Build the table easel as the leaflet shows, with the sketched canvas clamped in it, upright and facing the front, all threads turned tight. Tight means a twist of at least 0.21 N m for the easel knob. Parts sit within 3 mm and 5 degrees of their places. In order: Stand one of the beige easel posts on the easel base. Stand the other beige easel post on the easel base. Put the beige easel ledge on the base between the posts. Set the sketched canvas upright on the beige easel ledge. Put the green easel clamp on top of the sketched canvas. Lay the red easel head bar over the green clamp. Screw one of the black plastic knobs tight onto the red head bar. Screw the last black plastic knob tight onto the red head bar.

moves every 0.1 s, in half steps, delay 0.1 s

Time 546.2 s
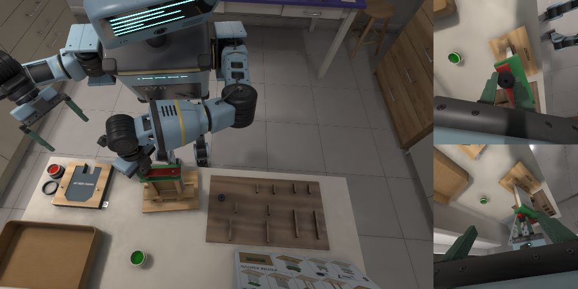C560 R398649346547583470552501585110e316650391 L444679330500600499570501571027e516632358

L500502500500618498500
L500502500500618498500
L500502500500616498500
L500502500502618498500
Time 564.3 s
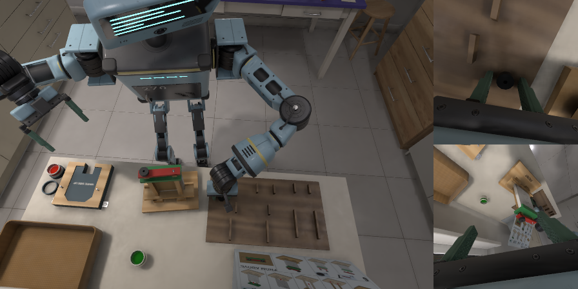C560 R398649346547583470552501585110e316650391 L506743330499600500400499500046e565658371

L500500500500500500474
hold
hold
hold
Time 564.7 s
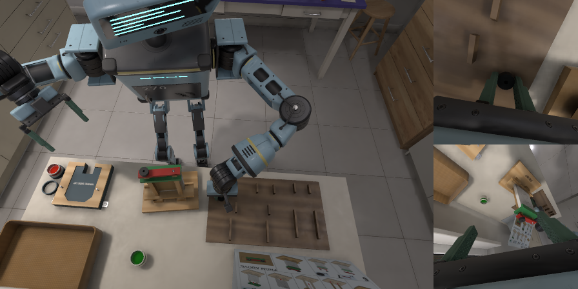C560 R398649346547583470553501585110e316650391 L506743330499600500400499500028e565658371

L500494500
L500466500500500500491
L500434502
L494406506
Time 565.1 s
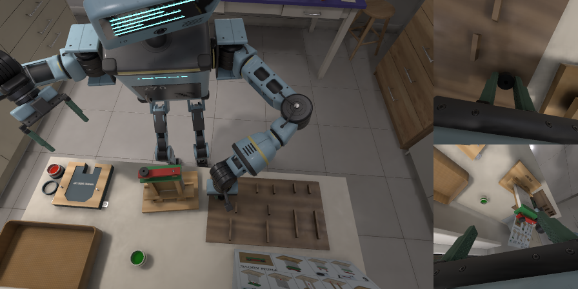C560 R398649346547583470553501585110e316650391 L506738330499600500400499500028e566657372

L488392512500496500500e510444510
L482386518500474500500e504440508
L478388524502446500500e500438508
L475388526502424500500
